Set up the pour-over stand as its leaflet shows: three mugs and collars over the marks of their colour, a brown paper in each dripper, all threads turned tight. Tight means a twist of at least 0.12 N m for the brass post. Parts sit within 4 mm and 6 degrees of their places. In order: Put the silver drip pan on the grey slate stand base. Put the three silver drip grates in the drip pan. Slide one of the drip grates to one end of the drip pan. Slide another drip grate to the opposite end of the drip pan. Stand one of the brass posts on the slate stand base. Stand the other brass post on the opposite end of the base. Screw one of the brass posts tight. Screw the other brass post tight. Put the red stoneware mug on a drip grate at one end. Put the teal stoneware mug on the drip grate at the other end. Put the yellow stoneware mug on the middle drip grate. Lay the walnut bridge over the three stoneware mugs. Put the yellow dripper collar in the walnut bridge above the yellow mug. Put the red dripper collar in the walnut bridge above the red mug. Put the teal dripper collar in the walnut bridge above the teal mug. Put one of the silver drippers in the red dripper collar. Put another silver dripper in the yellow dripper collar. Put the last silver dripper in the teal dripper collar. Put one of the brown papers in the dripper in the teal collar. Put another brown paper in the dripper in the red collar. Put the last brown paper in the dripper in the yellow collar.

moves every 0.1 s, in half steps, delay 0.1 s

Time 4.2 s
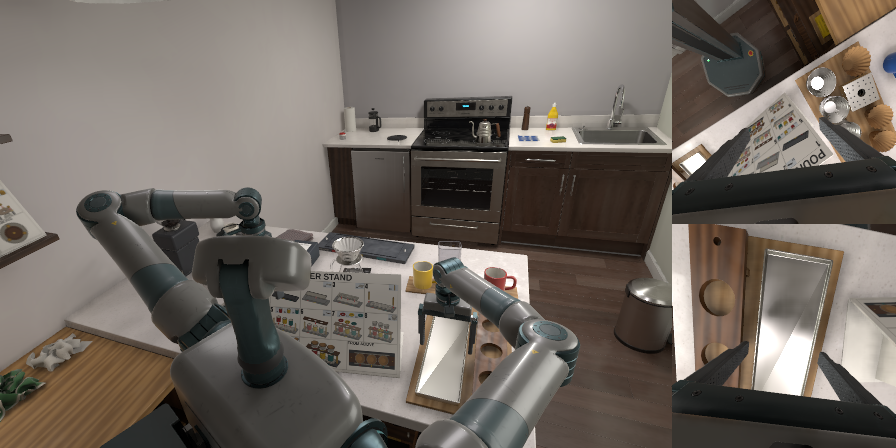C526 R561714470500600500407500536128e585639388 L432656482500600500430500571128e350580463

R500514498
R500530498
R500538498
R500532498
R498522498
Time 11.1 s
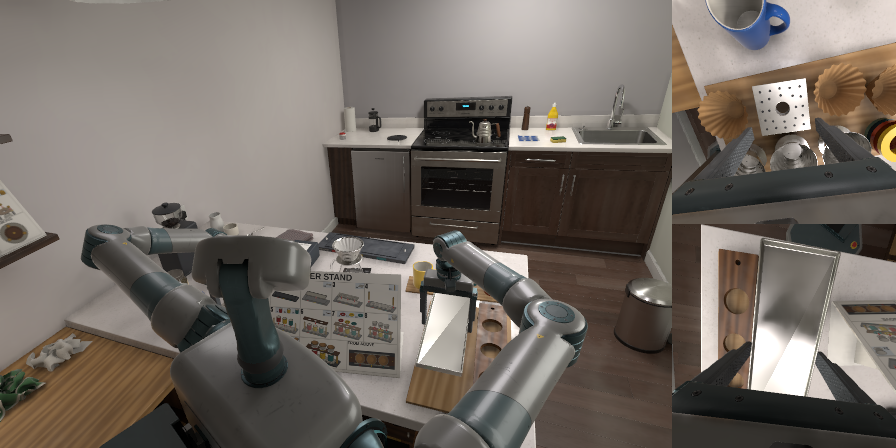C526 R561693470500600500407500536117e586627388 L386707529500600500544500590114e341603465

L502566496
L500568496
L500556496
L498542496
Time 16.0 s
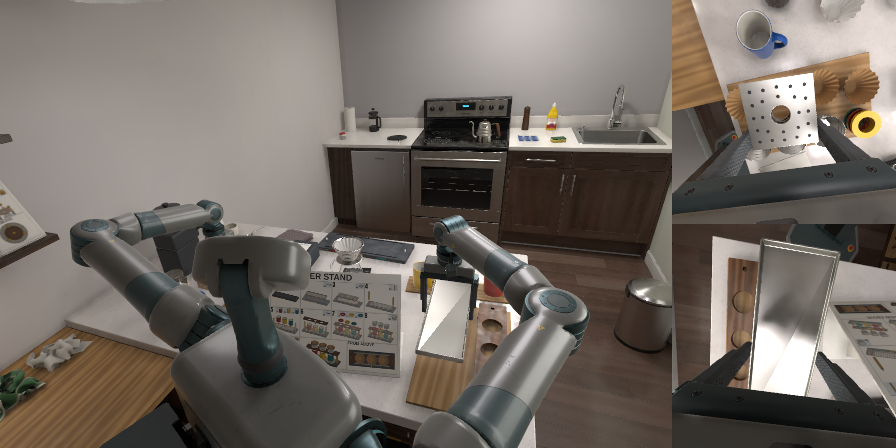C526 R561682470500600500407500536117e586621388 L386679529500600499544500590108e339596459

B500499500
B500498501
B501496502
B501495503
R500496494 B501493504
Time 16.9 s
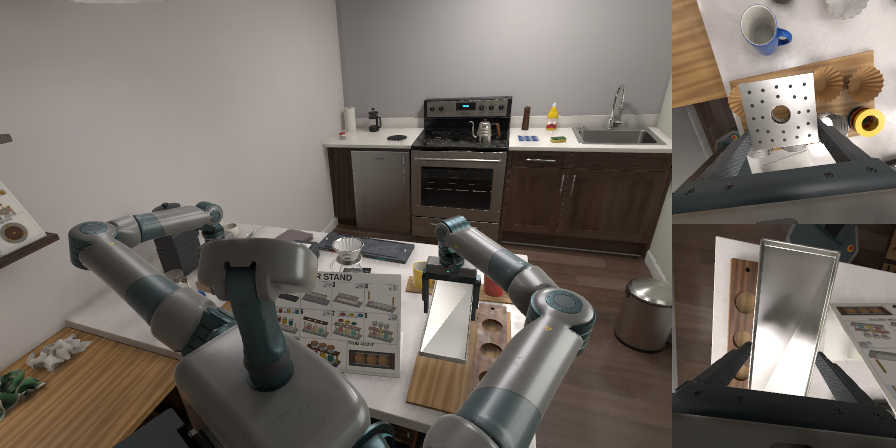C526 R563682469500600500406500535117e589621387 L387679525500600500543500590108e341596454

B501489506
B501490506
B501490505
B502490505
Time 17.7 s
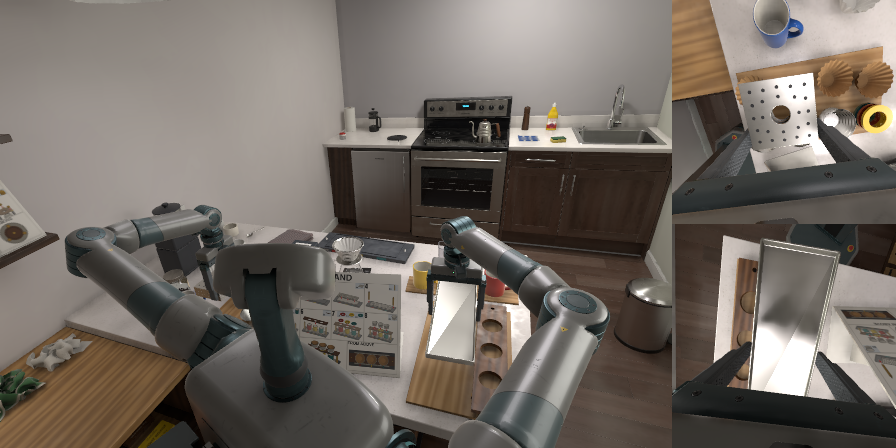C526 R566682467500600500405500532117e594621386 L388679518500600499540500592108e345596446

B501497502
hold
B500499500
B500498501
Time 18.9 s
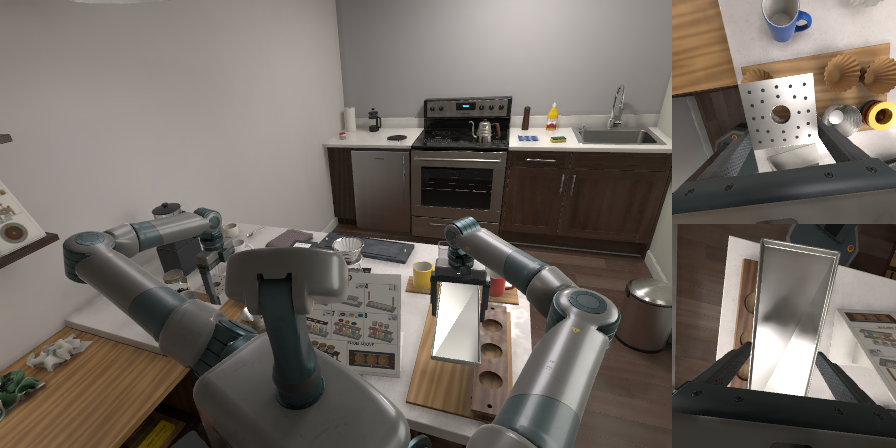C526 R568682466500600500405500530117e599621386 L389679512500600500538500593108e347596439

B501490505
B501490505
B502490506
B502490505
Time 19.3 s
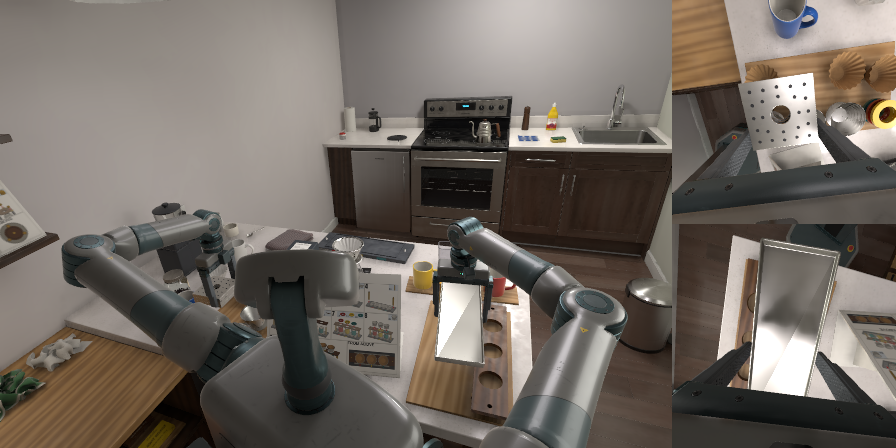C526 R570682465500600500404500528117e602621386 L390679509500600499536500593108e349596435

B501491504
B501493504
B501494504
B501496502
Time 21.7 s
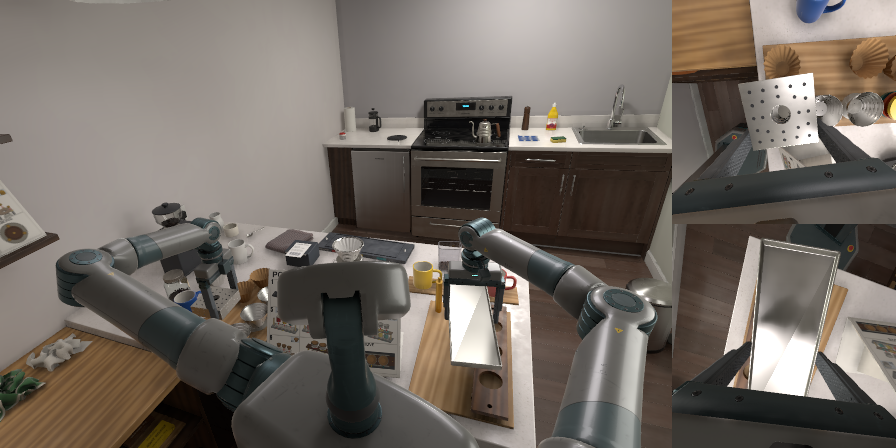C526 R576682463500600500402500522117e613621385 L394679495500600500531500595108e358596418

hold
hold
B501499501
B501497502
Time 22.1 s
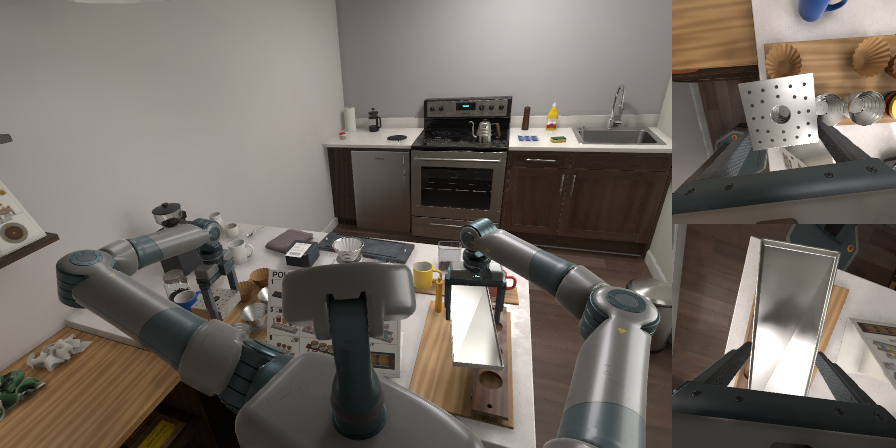C526 R576682462500600500402500522117e613621385 L394679494500600500530500595108e358596418

B501495503
B501494503
B501492504
B501491504
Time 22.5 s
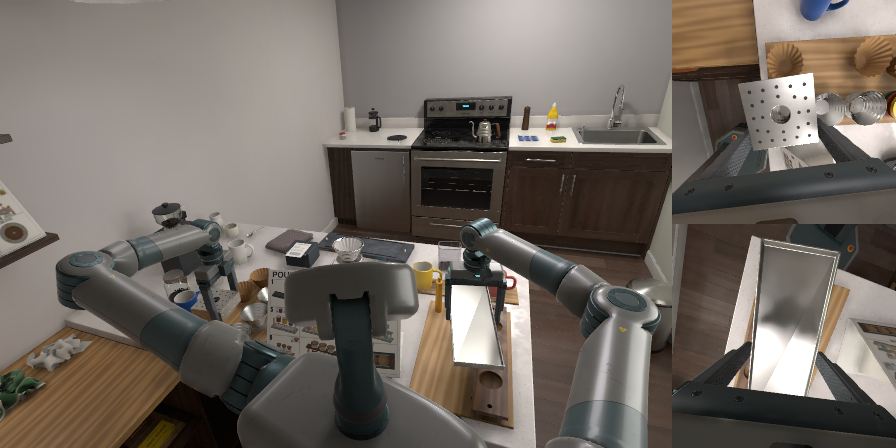C526 R577682462500600500402500521117e615621385 L395679492500600500530500596108e360596415

B501490505
B502490505
B502489506
B502489506
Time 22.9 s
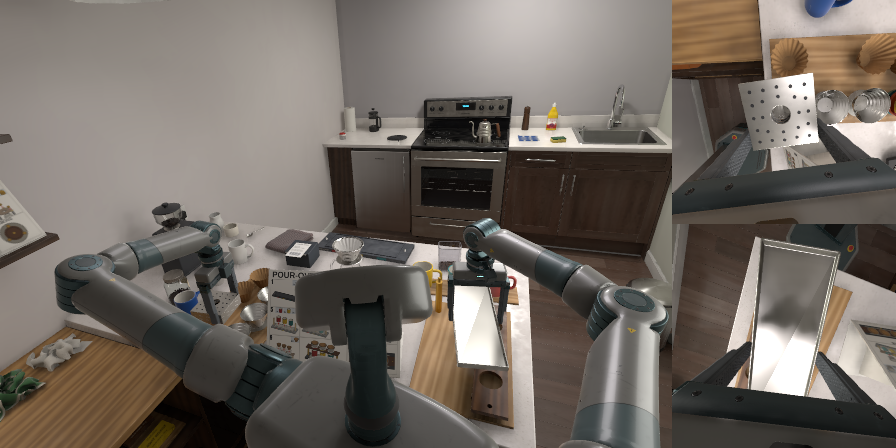C526 R579682461500600500402500520117e618621385 L396679489500600500528500596108e362596411

B502490506
B502491505
B501491505
B501491504
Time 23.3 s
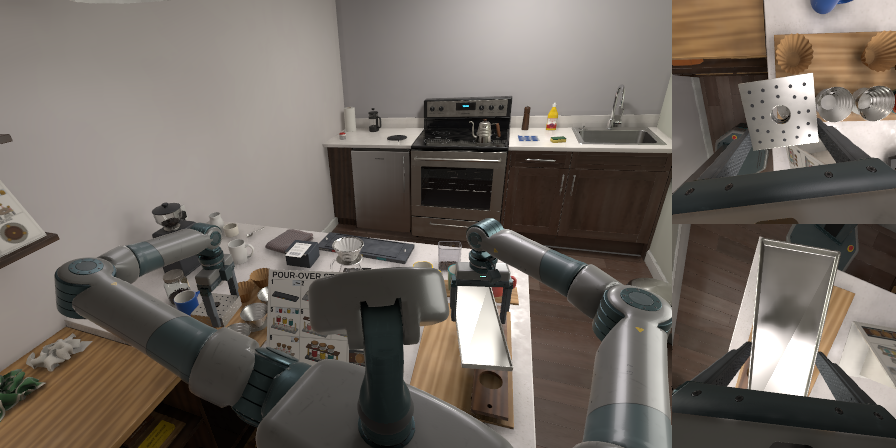C526 R580682461500600500402500518117e620621385 L397679485500600500526500596108e364596408

B501493504
B501494503
B500496502
B500497501
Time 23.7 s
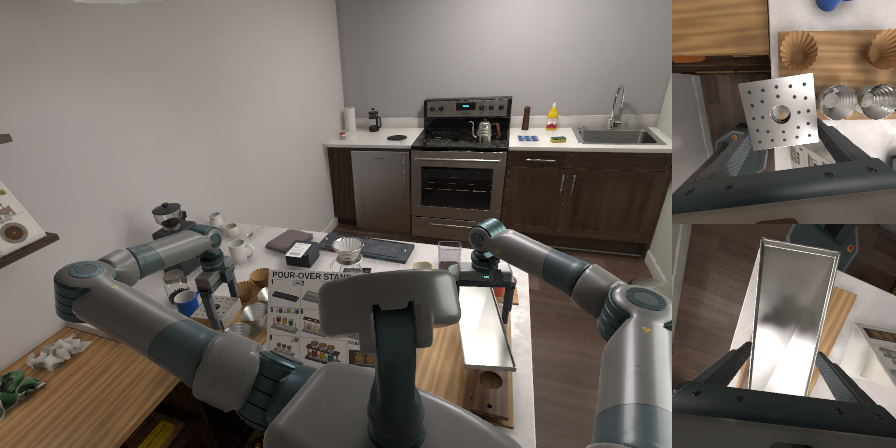C526 R581682461500600500401500517117e622621385 L398679483500600500526500597108e366596405

hold
B501499501
B501498502
B501496502
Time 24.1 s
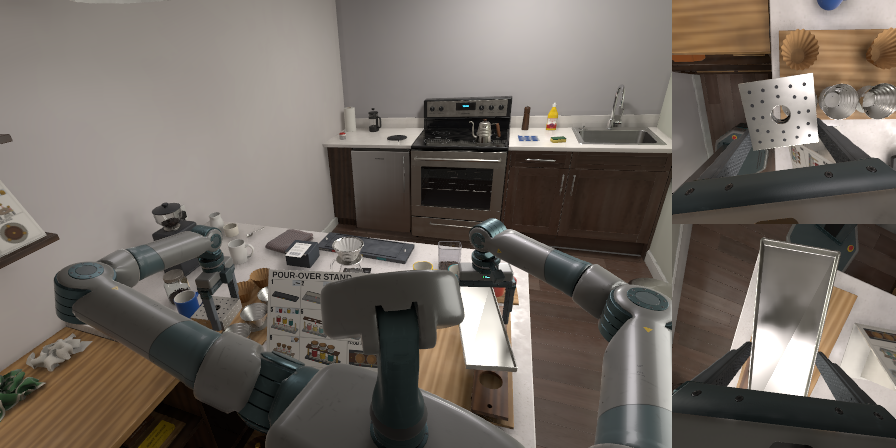C526 R581682461500600500401500517117e623621385 L398679483500600500525500597108e366596405

R502496496 B501494503
B501493504
B501492504
B501491504
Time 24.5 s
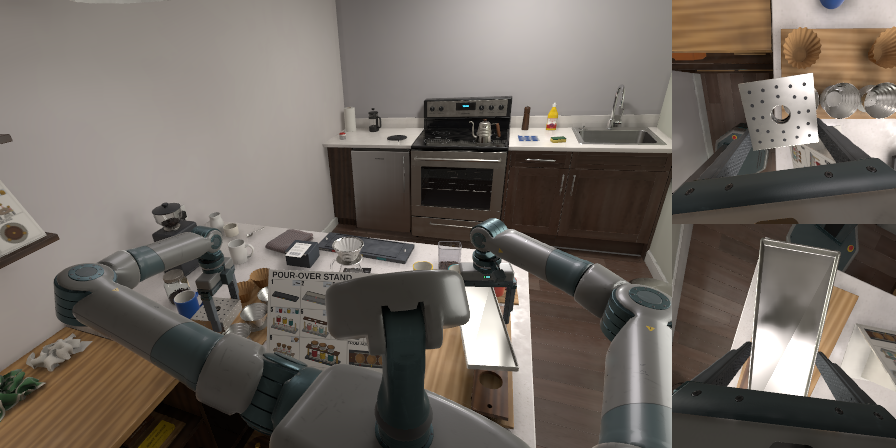C526 R583682460500600500401500516117e624621385 L399679481500600500524500597108e368596402

B501490505
B502489506
B502489506
B502489506
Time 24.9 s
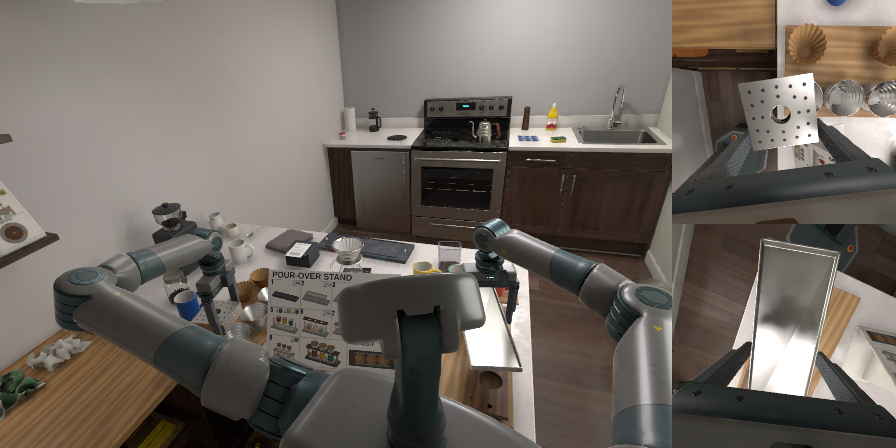C526 R584682460500600500401500514117e627621386 L400679477500600500523500597108e371596398

B501490505
B501491505
B501492505
B501492504
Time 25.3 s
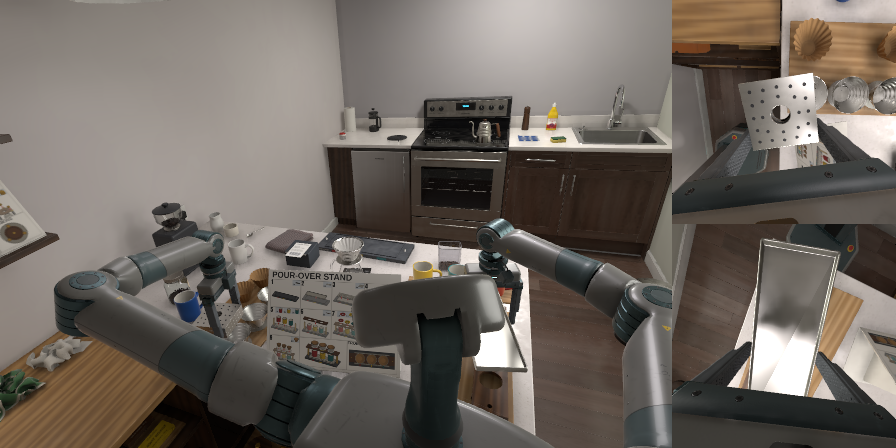C526 R586682459500600500401500513117e630621386 L402679474500600500522500598108e373596394

B501493503
B501495503
B501497502
hold
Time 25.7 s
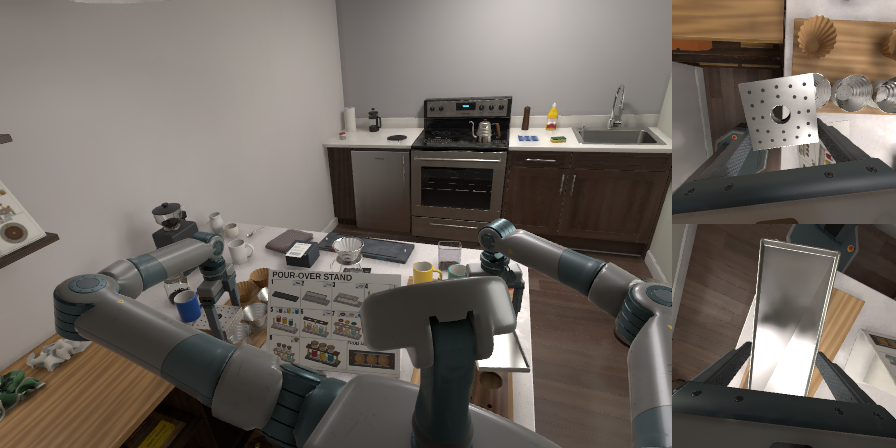C526 R587682459500600500401500512117e631621386 L403679472500600500521500598108e374596392

B500499500
B500498501
B501496502
B501495503
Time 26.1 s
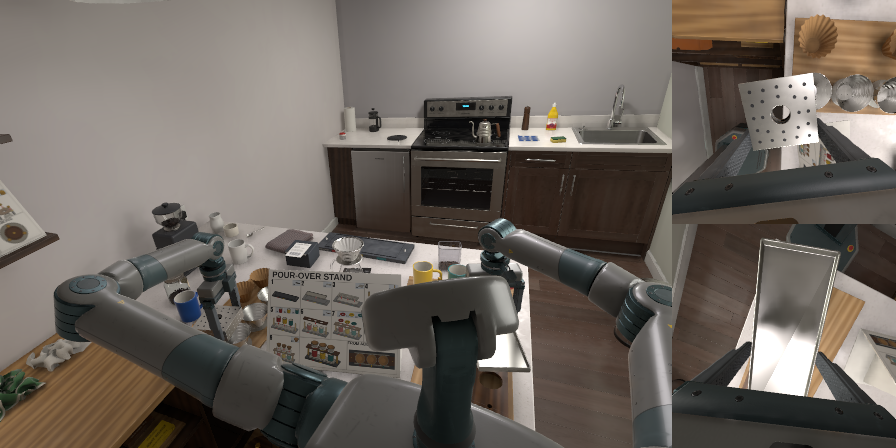C526 R587682459500600500401500512117e632621386 L402680472500600499520500598108e375596392

B501494503
B501492504
B501491505
B501490506
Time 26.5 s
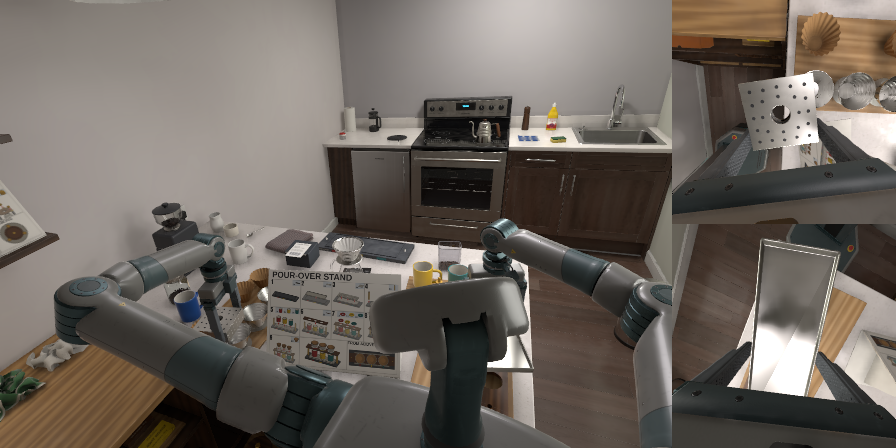C526 R588682459500600500401500511117e634621386 L404679469500600499519500598108e377596389

B502490505
B502490505
B502490505
B501489506
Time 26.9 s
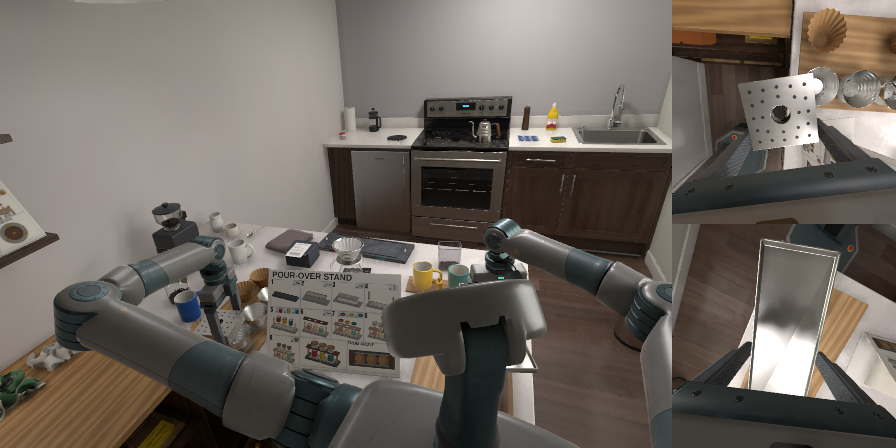C526 R590682458500600500400500509117e637621386 L405679466500600500518500598108e380596385

B502490506
B501491505
B501492504
B501493504
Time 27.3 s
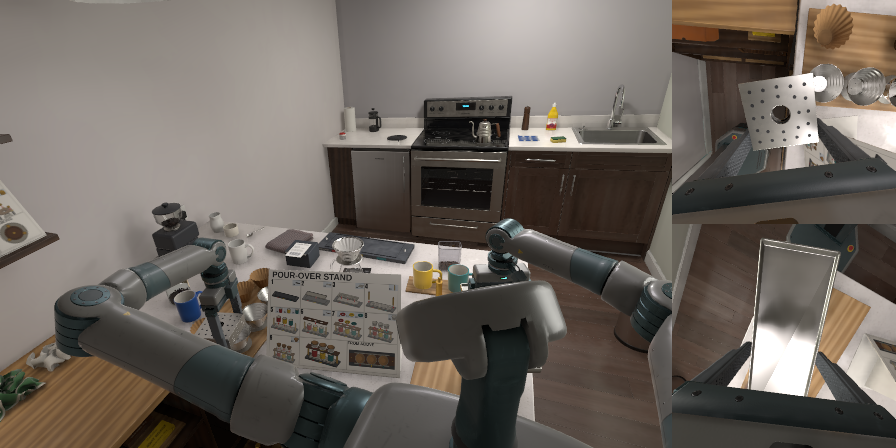C526 R591682458500600500400500508117e639621386 L407679463500600500516500599108e382596382

B501494503
B501496502
B501497501
hold
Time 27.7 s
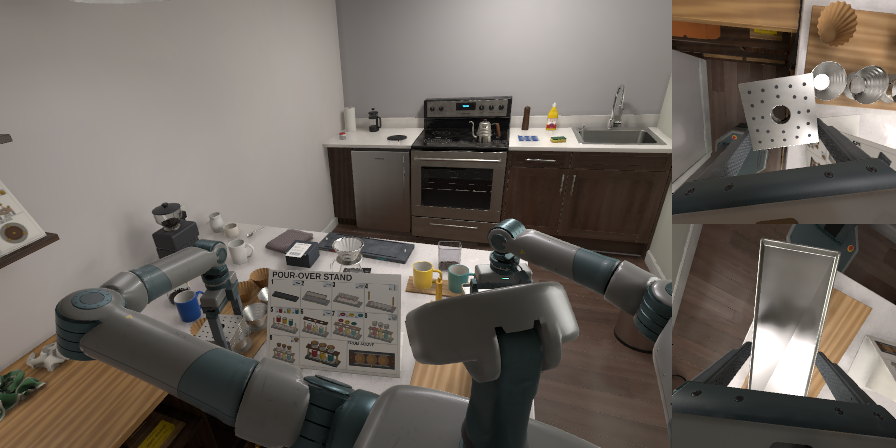C526 R592682458500600500400500507117e640621387 L408679461500600500516500599108e384596380

B500499501
B500498501
B500496502
B501494503
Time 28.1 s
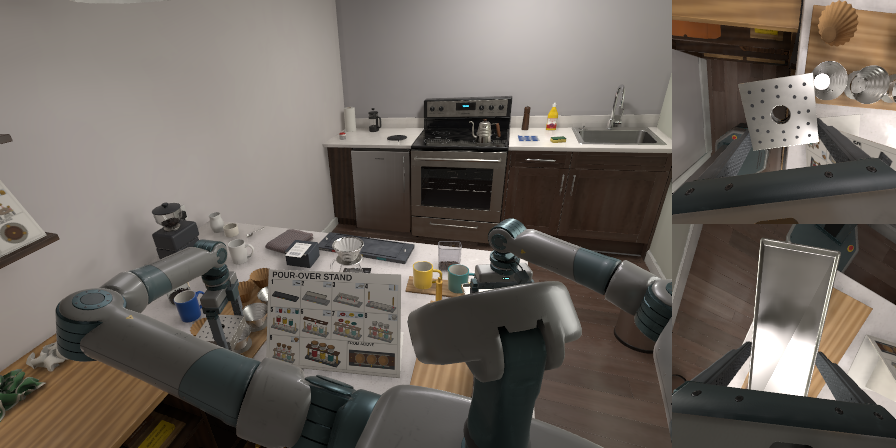C526 R592682458500600500400500507117e641621387 L408680461500600499515500599108e384596380

B501493504
B501491505
B501490505
B502490505
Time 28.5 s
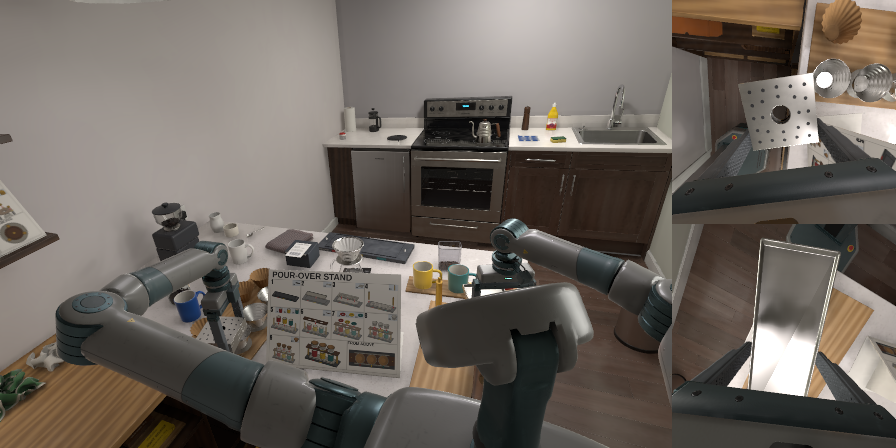C526 R594682457500600500400500505117e643621387 L409679458500600500514500599108e387596376

B502490505
B502490506
B502489506
B502490506
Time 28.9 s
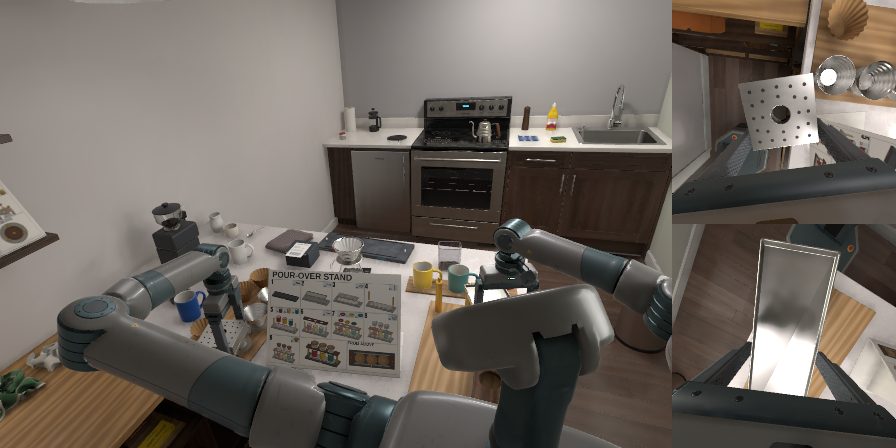C526 R595682457500600500400500504117e646621388 L411679455500600500512500599108e390596373

B501490505
B501491504
B501492504
B501494504
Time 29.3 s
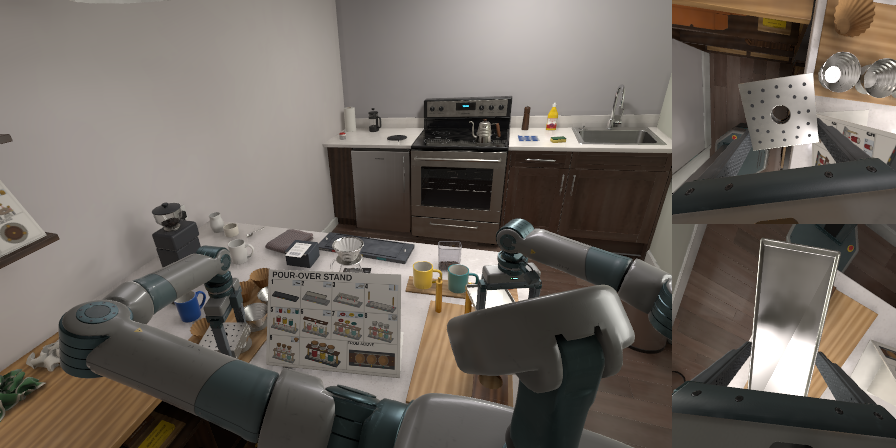C526 R597682456500600500400500502117e648621388 L412679452500600500511500599108e392596370

B501496503
B501497501
hold
hold
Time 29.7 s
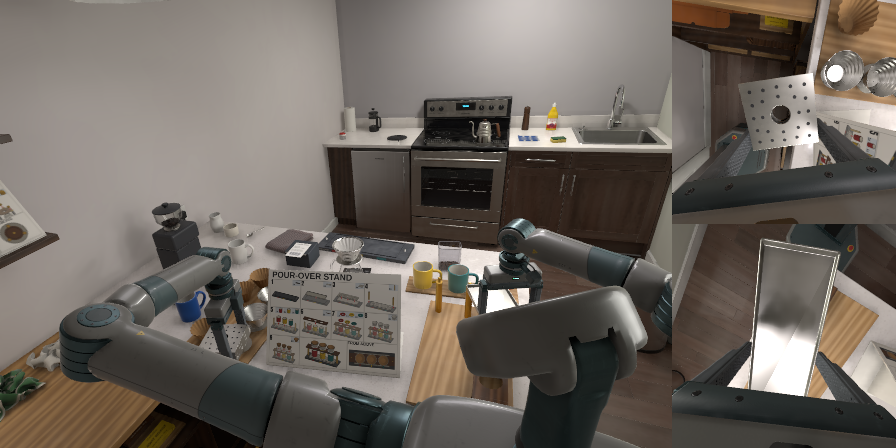C526 R598682457500600500400500502117e649621388 L413679451500600500510500599108e393596369

B500498501
B500496502
B500495503
B501494504
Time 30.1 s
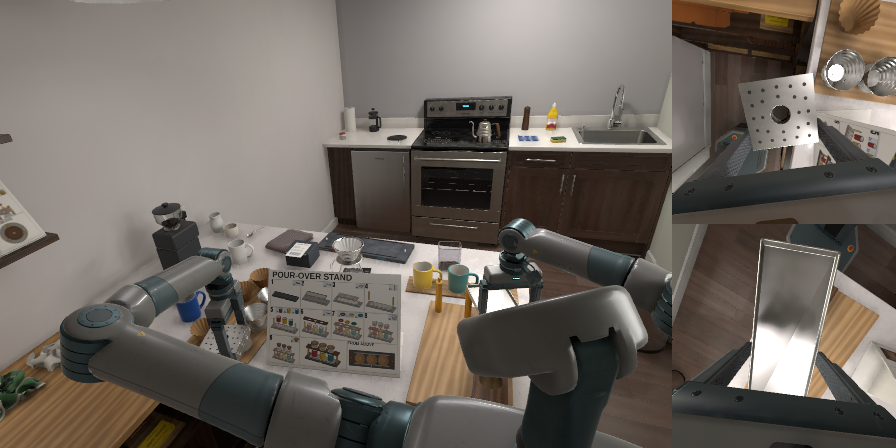C526 R598682456500600500400500501117e650621388 L413679450500600499510500599108e394596368

B502492504
B502491505
B501490505
B501489506
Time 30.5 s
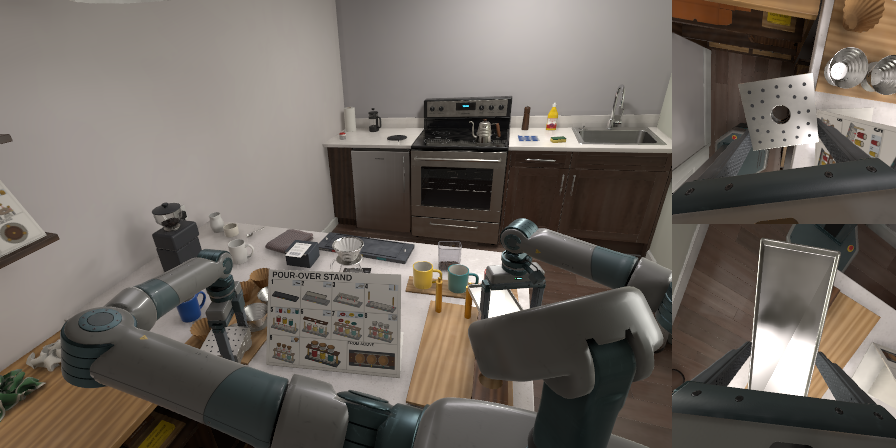C526 R599682456500600500400500500117e652621389 L415679447500600499509500600108e397596365

B502489506
B502490506
B502490505
B501490505
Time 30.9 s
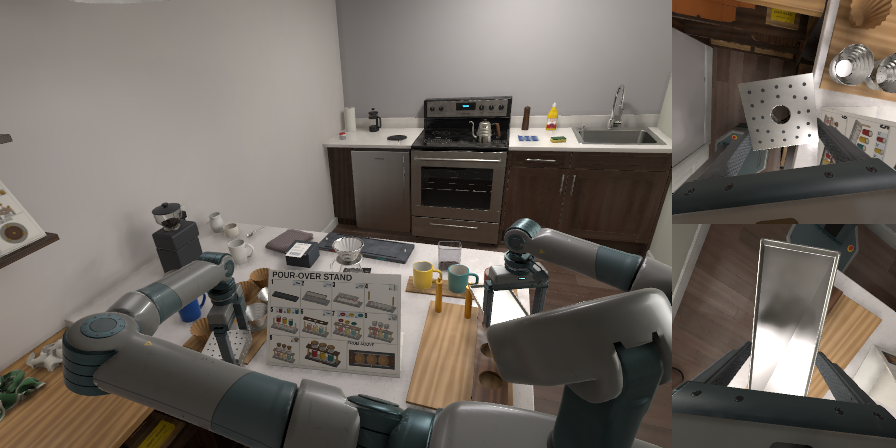C526 R601682456500600500400500498117e655621389 L417679444500600500507500600108e400596361

B501491505
B501492504
B501493503
B501494503
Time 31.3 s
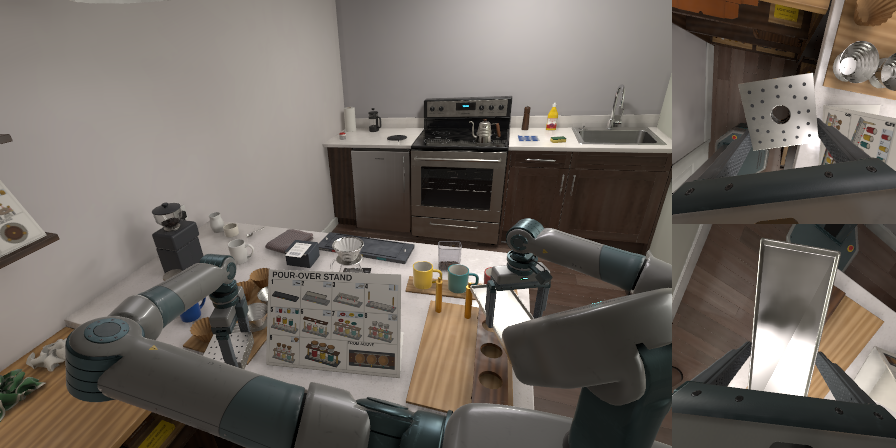C526 R603682455500600500400500497117e657621390 L419679441500600500506500600108e403596358

B501496502
hold
hold
B500499501
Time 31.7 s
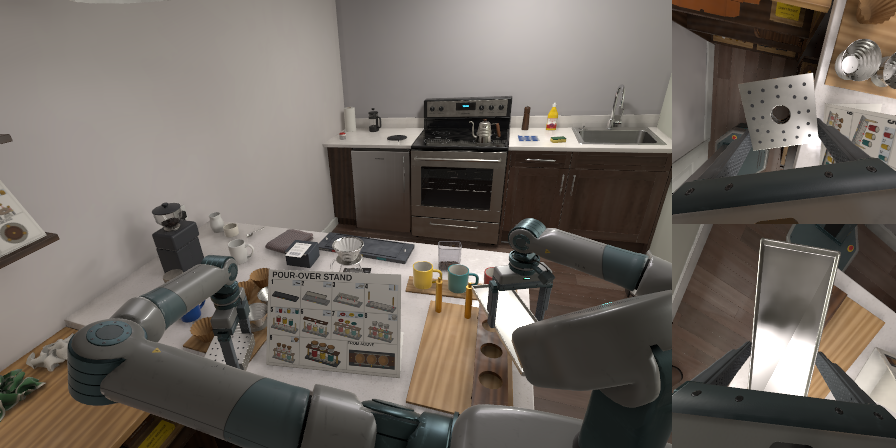C526 R603682456500600500400500497117e658621390 L419679441500600500505500600108e403596358

B500498502
B500497502
B501496502
B501495502
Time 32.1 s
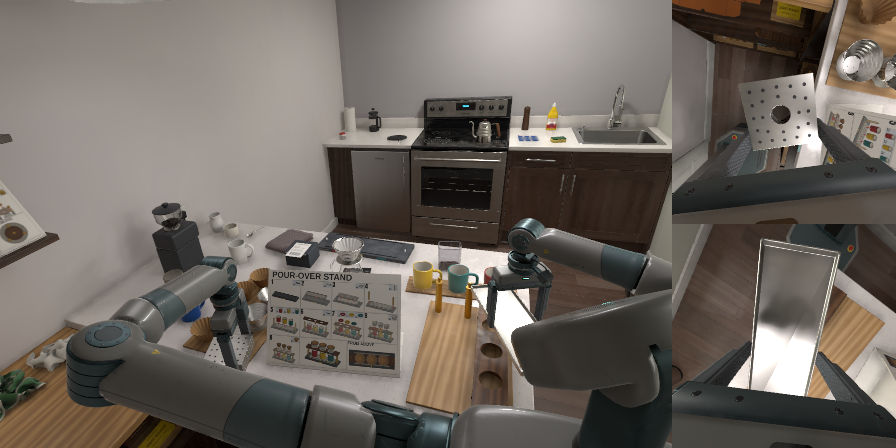C526 R603682456500600500400500496117e659621390 L419679440500600500505500600108e404596357

B501494503
B501493503
B501492504
B501491505
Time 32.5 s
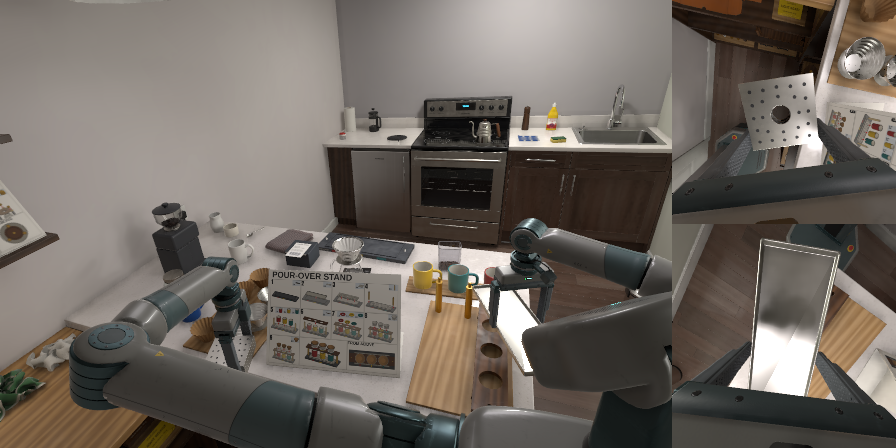C526 R604682455500600500400500496117e661621391 L421679438500600500504500600108e406596355

B501490506
B502490506
B502489506
B502488506
